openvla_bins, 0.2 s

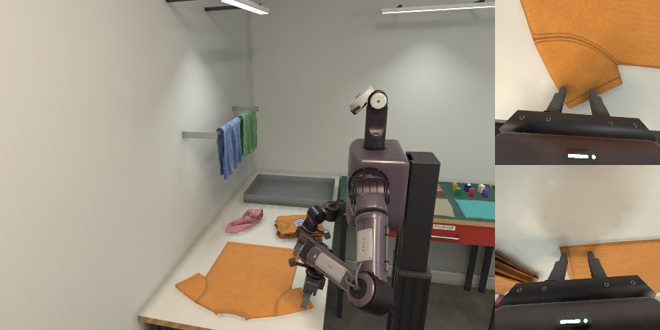R 225 394 1662, -38 84 39, -26 30 -92, 38. L 214 502 1335, -21 91 36, 26 -31 91, 44. Base. Camera 1713, -4 -95 -31

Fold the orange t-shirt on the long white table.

128 129 128 128 128 128 89 128 129 128 128 128 128 101 128 128 128
